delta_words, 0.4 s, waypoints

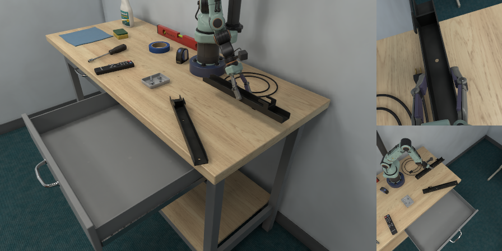R 187 476 815, 37 81 -45, -77 0 -64, 41. Camera 1435, 0 60 80, 100 1 0

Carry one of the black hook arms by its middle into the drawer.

R left 125 up 14 near 57 cw 5 close 40
